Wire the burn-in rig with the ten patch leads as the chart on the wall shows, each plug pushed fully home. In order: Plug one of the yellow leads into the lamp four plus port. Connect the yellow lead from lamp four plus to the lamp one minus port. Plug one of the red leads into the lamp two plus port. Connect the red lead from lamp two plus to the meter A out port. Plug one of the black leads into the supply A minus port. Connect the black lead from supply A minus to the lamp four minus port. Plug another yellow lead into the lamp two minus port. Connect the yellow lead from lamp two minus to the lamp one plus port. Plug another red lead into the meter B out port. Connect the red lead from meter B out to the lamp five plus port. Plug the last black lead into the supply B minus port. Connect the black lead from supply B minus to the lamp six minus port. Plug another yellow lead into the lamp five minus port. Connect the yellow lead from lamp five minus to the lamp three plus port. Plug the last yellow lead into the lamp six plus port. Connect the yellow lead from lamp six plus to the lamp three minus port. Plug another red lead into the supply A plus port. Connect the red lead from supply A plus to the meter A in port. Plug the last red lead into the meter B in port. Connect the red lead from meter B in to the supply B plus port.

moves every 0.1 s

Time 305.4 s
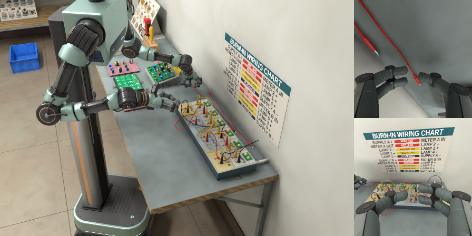C536 R504717581586533539542500409018t500482630i512517631m488517630e375711554 L529790735518589541402520502018t500518630i512483630m488483630e442718720

L499497518508459499500
L499496520508460499500
L500497519507464499500
L500498518507468499500
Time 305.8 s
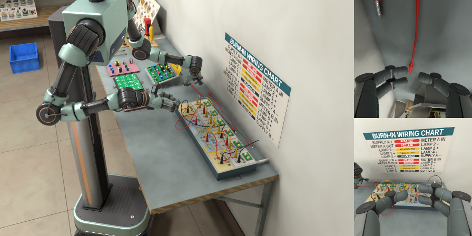C536 R504717581586533539542500409018t500482630i512517631m488517630e375711554 L529789743492584554416524450018t500518630i512483630m488483630e457717714

L500500515505477499500
L500502512503484499500
L499502506502491499500
hold
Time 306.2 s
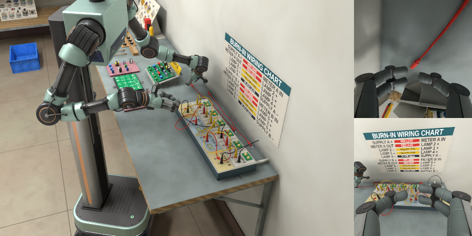C536 R504717581586533539542500409018t500482630i512517631m488517630e375711554 L529789748479581555432528432018t500518630i512483630m488483630e467714713

hold
L499499500
hold
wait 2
L499500501
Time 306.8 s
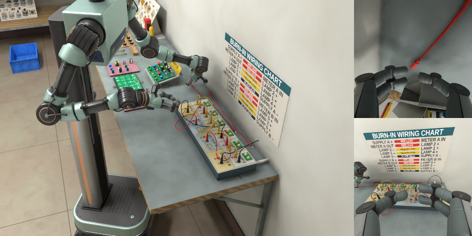C536 R504717581586533539542500409018t500482630i512517631m488517630e375711554 L529790748479581555432528432018t500518630i512483630m488483630e467714713

hold
hold
hold
L499507497
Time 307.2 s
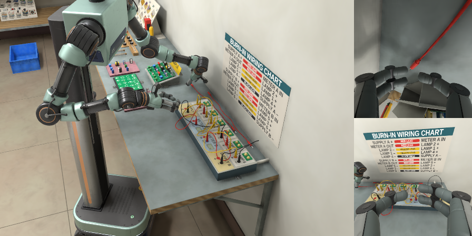C536 R504717581586533539542500409018t500482630i512517631m488517630e375711554 L529790748479581555432528432018t500518630i512483630m488483630e467714713

L499515496500499500500
L499516496
L499511498
L499507499
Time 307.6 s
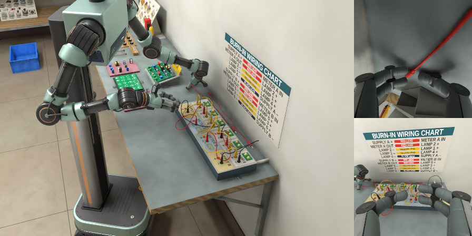C536 R504717581586533539542500409018t500482630i512517631m488517630e375711554 L528796747478581555433528432018t500518629i512483630m488483630e470713710

L499505500
Lt500495500i500505500m500505500
hold
Lt500496501i500505500m500505500
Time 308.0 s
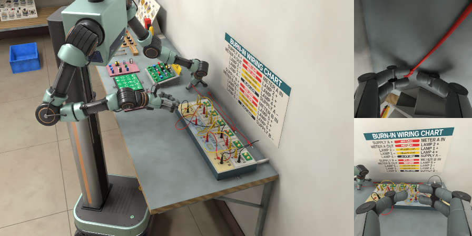C536 R503717581586533539542500409018t500482630i512517631m488517630e375711554 L528796747477581554432527431012t500515629i512486630m488486630e471712710

L500504502t500496501i500505500m500505500
Li500505500m500505500
Lt500496500i500505500m500505500
Lt500496500i500505500m500505500
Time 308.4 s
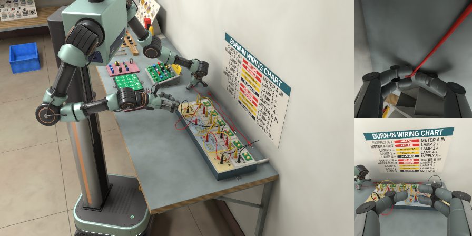C536 R503717581586533539542500409018t500482630i512517631m488517630e375711554 L528796747478581554432527431002t500511630i512492630m488492631e471713710

Lt500495500i500505500m500505500
L499503501500500500500t500498500i500501501
Lt500495496i500503499m500503498
Lt500489491i500508495m500507494
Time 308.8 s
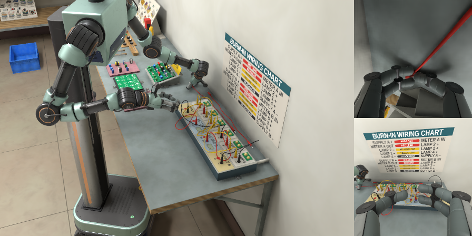C536 R504717581586533539542500409018t500482630i512517631m488517630e375711554 L528796747478581554433527431000t500510630i512493630m488497630e471713710

Lt500485488i500512493m500510492
L499500501
L499494501t500485489i500514494m500506497
L499487500t500487491i500513494m500506497
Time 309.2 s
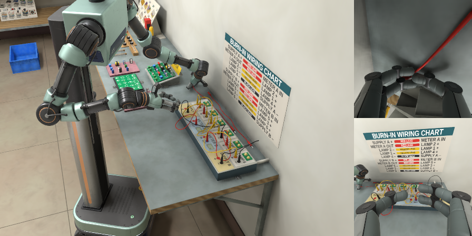C536 R504717581586533539542500409018t500482630i512517631m488517630e375711554 L528796747478581554433527431000t500507627i512494629m488501626e470713710

L499480500t500490494i500510496m500504499
L498477500t500493496i500508497m500502500
L498479500t500494497i500506498m500501500
L499484500i500507497
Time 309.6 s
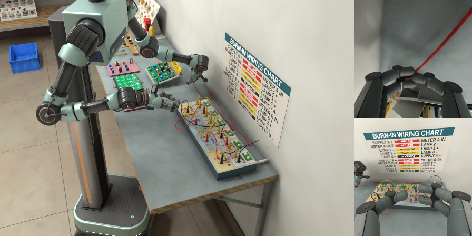C536 R504717581586533539542500409018t500482630i512517631m488517630e375711554 L528787747478581554432528432000t500507629i512494630m488500628e466714713

Li500507497
hold
hold
L499499500
hold
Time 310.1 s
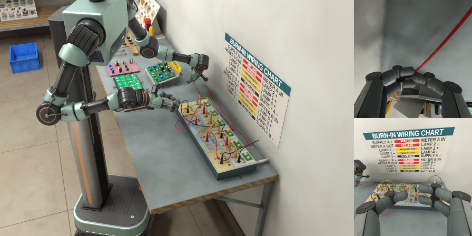C536 R504717581586533539542500409018t500482630i512517631m488517630e375711554 L528786747478581554432527431000t500507629i512494630m488500628e466714714

L499491500501502501500
L500478499503507504500
L501462496505513507500
L503450492507519509500
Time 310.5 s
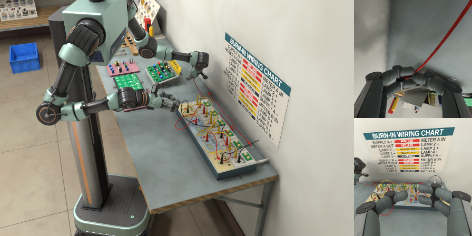C536 R504717581586533539542500409018t500482630i512517631m488517630e375711554 L529778747479578559425526439000t500507629i512494630m488500628e463715714

L505441489509523511500t500492494i500508496m500504498
L506438486510525513500t500490493i500510495m500505497
L507439485510525513500t500488492i500511494m500506497
L508439483510526513500t500487491i500512493m500507496
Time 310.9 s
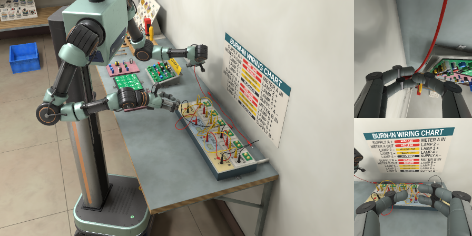C536 R504717581586533539542500409018t500482630i512517631m488517630e375711554 L532753741491567574406518472000t500507629i512495630m488500628e459718710

L508441483509527513500t500486489i500514492m500508495
L508442482509527512500t500485488m500509494
L509442481509527511500
L509442480510527511500
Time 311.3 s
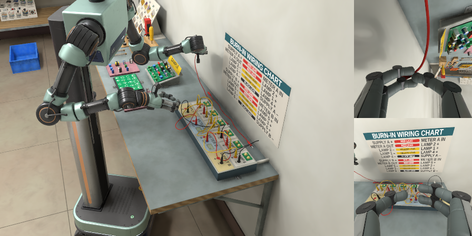C536 R504717581586533539542500409018t500482630i512517631m488517630e375711554 L536729734511558581401503512000t500506629i512495630m488502628e456720703

L510440479510528511500
L509440479509528510500
L509441479509527508500
L509444480508525507500
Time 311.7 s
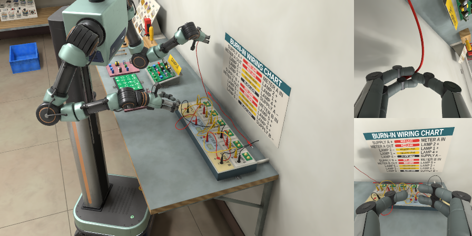C536 R504717581586533539542500409018t500482630i512517631m488517630e375711554 L541704725536550578414485549000t500506629i512495630m488502628e457720693

L507453483507520506500
L505464488506515503500t500488491i500512493m500506496
L504474491504511502500t500491494i500509495m500503498
L502480493503509501500t500493495i500508496m500502499
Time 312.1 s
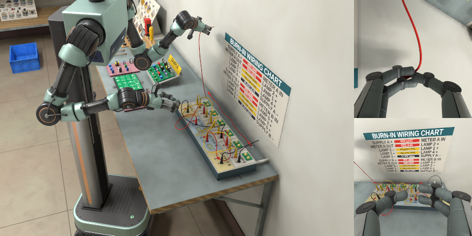C536 R504717581586533539542500409018t500482630i512517631m488517630e375711554 L544688719551547572429476566000t500506629i512495630m488502628e461719687

L502482494502507501500
L501483494502507501500t500493495i500508496
L502483494503507501500
L502482494503507501500
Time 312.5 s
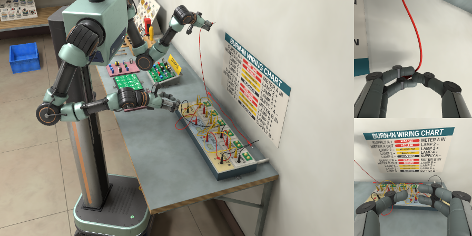C536 R504717581586533539542500409018t500482630i512517631m488517630e375711554 L545681716558545568437472572000t500506629i512495631m488501629e464718683

L501483494502506500500
L501482494502506500500
L502479493503507501500
L502474491504509501500
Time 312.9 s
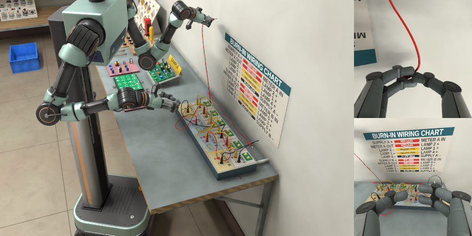C536 R504717581586533539542500409018t500482630i512517631m488517630e375711554 L547673713563544564444469577000t500506630i512495631m488501629e468715680

L503465488505512500500
L504453485507515500500
L505444483508517500500
L504441484508517499500
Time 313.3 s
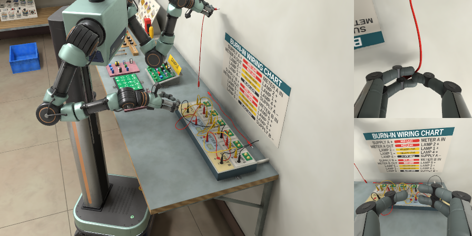C536 R504717581586533539542500409018t500482630i512517631m488517630e375711554 L549655706575539553461461583000t500506630i512495631m488501629e479708674

L502442488508515499500
L500448494507512499500
L500464498505507499500
L499482500
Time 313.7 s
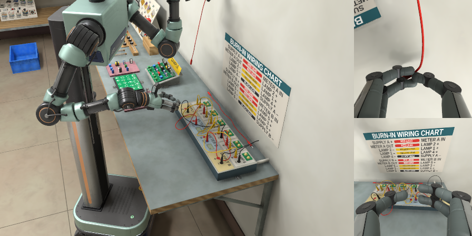C536 R504717581586533539542500409018t500482630i512517631m488517630e375710554 L550635702584533543475453585000t500506630i512495631m488501629e495694675

L498495500501501500500
hold
hold
hold
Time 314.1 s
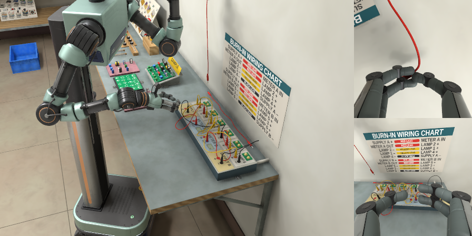C536 R504717581586533539542500409018t500482630i512517631m488517630e375710554 L550634702584532543475452584000t500506630i512495631m488501629e496693675

B498499500
B490494500
B478487499
B465481499
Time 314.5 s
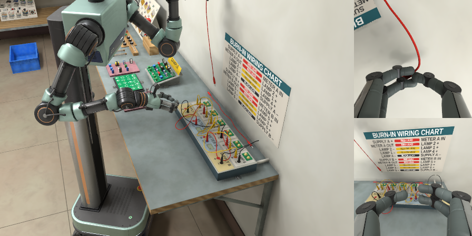C536 R502717581586533539542500409018t500482630i512517631m488517630e370710552 L549635702584533543476453585000t500506630i512495631m488501629e491693673

B455475499
L491495497 B448470499
B444468499
B444469499
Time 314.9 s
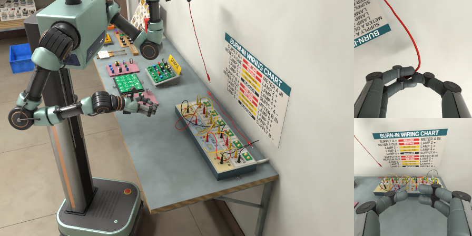C536 R476717572586533539541500409018t500482630i512517631m488517630e348710545 L523633693585532542476453585000t500506630i512495631m488501629e469693665

B448471498
B456474498
B463479499
B475486500
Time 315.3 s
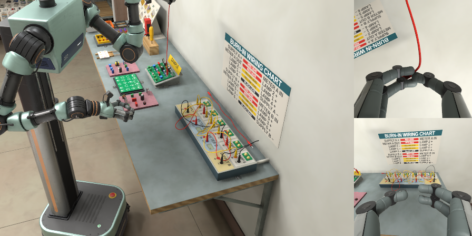C536 R455717564586533539541500409018t500482630i512517631m488517630e327711538 L502633684585532542476453585000t500506630i512495631m488501629e448693658

B487493500
hold
hold
hold
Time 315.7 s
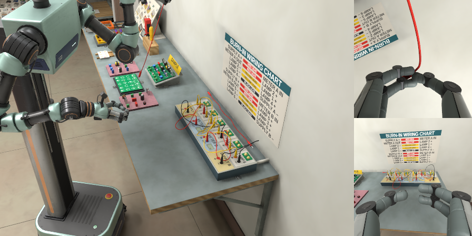C536 R452717563586533539541500409018t500482630i512517631m488517630e323711537 L499634684585532542476453585000t500506630i512495631m488501629e444694657

hold
hold
hold
hold
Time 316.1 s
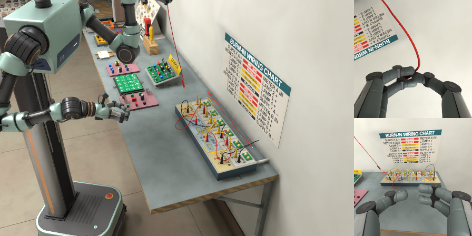C536 R452717563586533539541500409018t500482630i512517631m488517630e323710537 L499633684585532542476453585000t500506630i512495631m488501629e445693657

hold
hold
hold
hold
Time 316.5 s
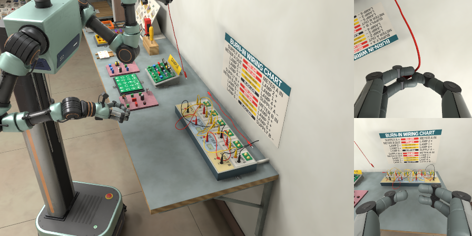C536 R452717563586533539541500409018t500482630i512517631m488517630e323711537 L500634684585533542476453585000t500506630i512495631m488501629e444693657

hold
hold
hold
hold
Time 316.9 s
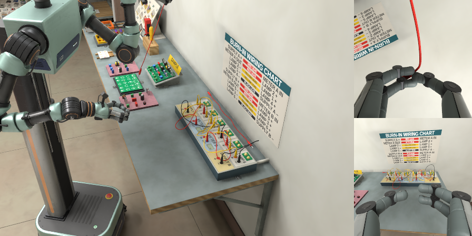C536 R452717563586533539541500409018t500482630i512517631m488517630e323710537 L499634684585532542476453585000t500506630i512495631m488501629e444693657

hold
L499499500
L499499499
L501499498498501499500
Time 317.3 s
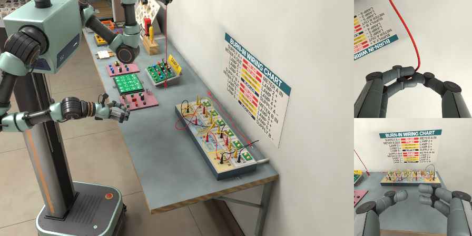C536 R452717563586533539541500409018t500482630i512517631m488517630e323711537 L499634684585532542476453585000t500506630i512495631m488501629e444693656

L503499495497502499500
L507500492495504499500
L512501487492505498500
L517501482489507498500
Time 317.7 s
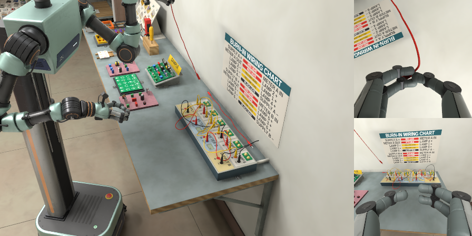C536 R452717563586533539541500409018t500482630i512517631m488517630e323710537 L503634680587534535479460589000t500506630i512495631m488501629e445693657

L521501477485509498500
L524502470480511499500t500492495i500509496m500503498
L526504464476513500500t500490493i500510495m500504497
L525505455472515502500t500489492i500511494m500506496
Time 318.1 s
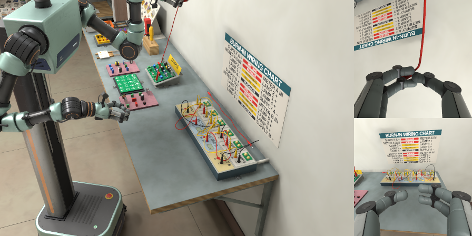C536 R452717563586533539541500409018t500482630i512517631m488517630e323710537 L513636667591539512493485599000t500506630i512495631m488501629e448691662

L522506447468516505500t500487490i500513492m500507495
L517506437464517510500t500486489m500508494
L510506432463517514500t500484488i500515491m500509494
L501505427462516519500
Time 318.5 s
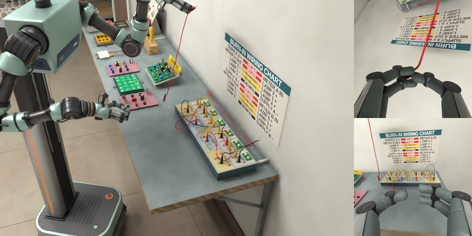C536 R452717563586533538541500409018t500482630i512517631m488517630e323710537 L521639641583547472513533593000t500506630i512495631m488501628e451687662

L492504425462516523500
L484500426465515526500
L479498431469514528500
L474496436472513529500
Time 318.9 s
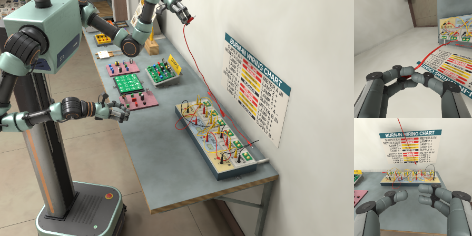C536 R452717563586533538541500409018t500482630i512517631m488517630e323710537 L515640610556549433508577563000t500506630i512495631m488502629e451683654

L471495440476512530500
L471493448480511529500
L472491455483510527500
L475491465487509524500
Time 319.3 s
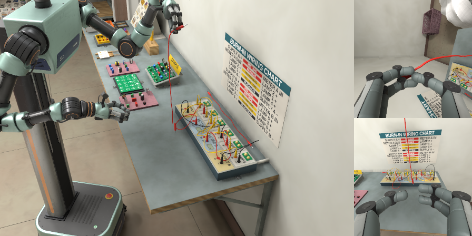C536 R452717563586533539541500409018t500482630i512517631m488517630e323710537 L503638587524543413479590539000t500506630i512495631m488502629e449681645

L478492472490508521500
L483493480493506516500t500486489
L486494486495505513500t500489492i500512494m500505497
L489495491496504509500t500492495i500509496m500502499
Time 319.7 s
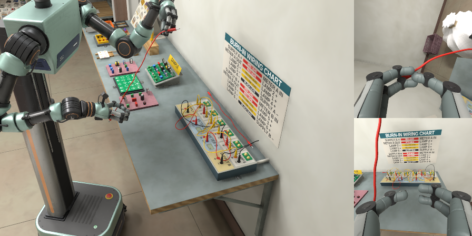C536 R452717563586533539541500409018t500482630i512517631m488517630e323710537 L495635577505537407460586532000t500506630i512495631m488502629e448678640

L493496496497502506500
L496498499499501504500
L497501500500501502500t500492494m500503498
L498512500501502502500
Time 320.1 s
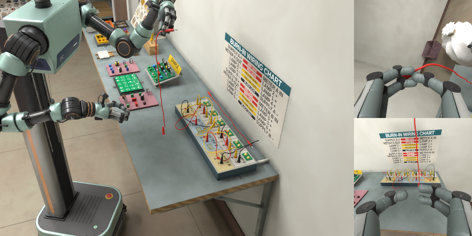C536 R452717563586533539541500409018t500482630i512517631m488517630e323710537 L494634575501536407455584531000t500506630i512495632m488501629e448678640

L499526500502503503500
L500540499505505506500
L501551497507507509500
L501556496509509511500
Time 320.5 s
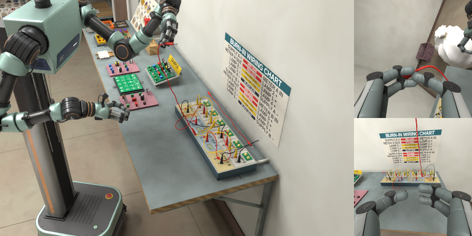C536 R452717563586533539541500409018t500482630i512517631m488517630e323710537 L494650574491541409451577540000t500506630i512495632m488501629e445683640

L501560496510509512500
L501558500508504511500t500491493m500504497
L501557506506497510500t500492494m500503498
L504547518504486508500
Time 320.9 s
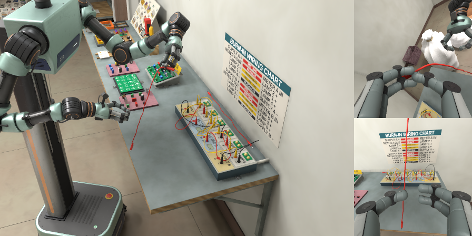C536 R452717563586533539541500409018t500482630i512517631m488517630e323710537 L494672573478548415443565551000t500506630i512495632m488501629e442689642

L507536530503476507500
L510529538503472507500
L512531543503472507500
L513530544502476509500
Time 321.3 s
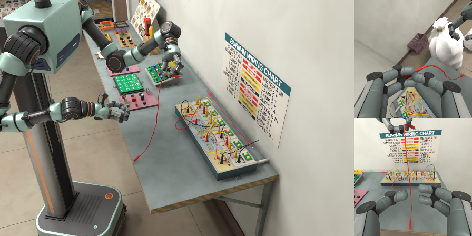C536 R452717563586533539541500409018t500482630i512517631m488517630e323710536 L499688585501551414423555532000t500506630i512495632m488501629e432704651

L513530545501479511500
L513526547501480516500
L511522549501480519500
L509521552500478520500
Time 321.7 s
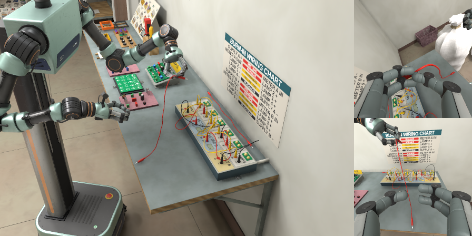C536 R452717563586533539541500409018t500482630i512517631m488517630e323710536 L506702607518556419406535503000t500506630i512495632m488501629e428710668

L508521553499477518500
L508522552499477516500
L508525551498475516500
L507528547496474514500
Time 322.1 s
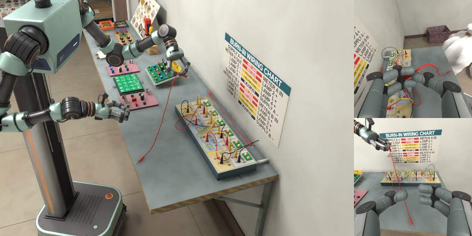C536 R452717563586533539541500409018t500482630i512517631m488517630e323710536 L510711629530561427405510469000t500506630i512495632m488501629e423712688

L506532545494474512500
L506534543492474510500
L505536539490474508500
L504540536488474506500
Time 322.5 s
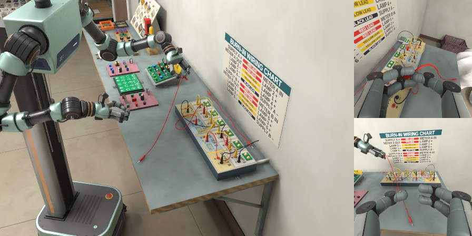C536 R452717563586533539541500409018t500482630i512517631m488517630e323710536 L514726647547559435423491436000t500506630i512495632m488501629e412713703

L503542532486474505500t500491493m500504497
L503544527484475505500t500489492i500511493m500505496
L502545523482477504500t500488491i500512493m500506496
L502547519481478504500t500489492i500511493m500505496
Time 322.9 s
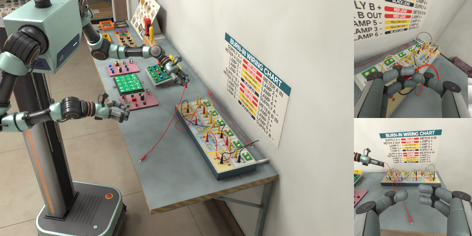C536 R452717563586533539541500409018t500482630i512517631m488517630e323711537 L516744660565550442451468419000t500506630i512495632m488501629e400714708

L501547516481479503500t500488491i500512493m500506496
L500544511482482503500t500487490i500513492m500507495
L499541508483484503500t500485488i500515491m500509494
L499531504487488502500t500484487i500516490m500510493
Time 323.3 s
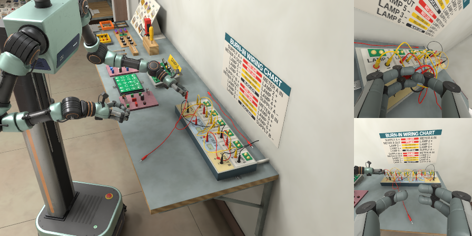C536 R452717563586533539541500409018t500482630i512517631m488517630e323711537 L517761665576540448473447420000t500506630i512495632m488501629e396718701

L499525502490491502500t500487490i500513492m500507495
L499513500495495501500t500490493i500511494m500504497
Lt500492494i500509495m500502498
L499499500
